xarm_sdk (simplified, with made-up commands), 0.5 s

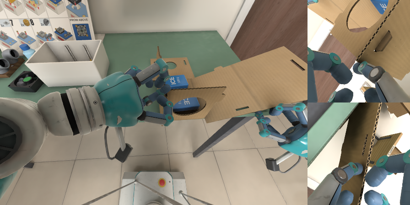R 318 -281 54, 81 58 0, 2 -4 100, 7, tips 0 -2 124, 19 0 91, 0 19 91, -19 0 91. L 306 -23 149, 54 -79 -30, -4 33 -94, 5, tips 0 -1 122, 19 0 91, 0 -19 91, -19 0 91. Base. Head 0 54. Camera 147 0 322, 58 0 -81, 0 -100 0
right.set_servo_cartesian([317.6, -281.4, 53.5, 89.8, -2.7, 125.4])
right.set_gripper_position(49)
right.move_thumb(0.0, -1.6, 123.8)
right.move_index(19.2, 0.0, 91.0)
right.move_middle(0.0, 19.1, 91.2)
right.move_ring(-19.2, 0.0, 91.2)
left.set_servo_cartesian([305.5, -22.6, 148.7, -107.5, 8.1, -148.3])
left.set_gripper_position(31)
left.move_thumb(0.0, -1.3, 122.2)
left.move_index(19.2, 0.0, 91.1)
left.move_middle(0.0, -19.4, 90.6)
left.move_ring(-19.3, 0.0, 90.6)
base.move(0.0, 0.0, 0.0)
head.move(0.1, 54.4)

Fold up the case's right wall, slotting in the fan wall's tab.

right.set_servo_cartesian([317.8, -276.1, 62.9, 89.8, -1.2, 126.4])
right.set_gripper_position(26)
right.move_thumb(0.0, 2.1, 121.9)
right.move_index(19.8, 0.0, 90.9)
right.move_middle(0.0, 19.0, 91.2)
right.move_ring(-19.3, 0.0, 91.1)
left.set_servo_cartesian([305.7, -23.5, 137.9, -108.5, 7.9, -148.6])
left.set_gripper_position(236)
left.move_thumb(0.0, 29.5, 131.6)
left.move_index(18.5, 0.0, 91.9)
left.move_middle(0.0, -19.6, 91.4)
left.move_ring(-19.1, 0.0, 91.0)
base.move(0.1, 0.0, 0.0)
